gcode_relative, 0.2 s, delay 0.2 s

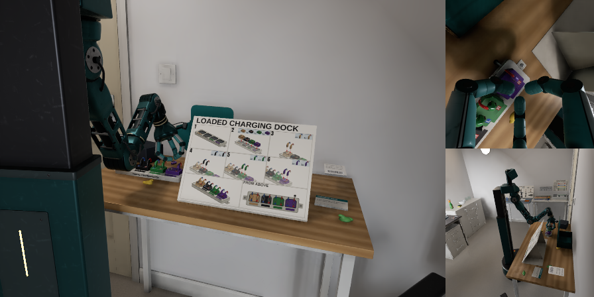R 470 -163 74, -28 -40 -87, -95 0 30, 19, tips 0 -18 136, 15 9 136, -15 9 136. Base. Camera -661 -396 446, 96 4 -27, 5 -100 3

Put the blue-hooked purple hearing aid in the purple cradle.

G91 G1 X0.0 Y0.0 Z0.0 A0.0 B0.0 C0.0 S19.7
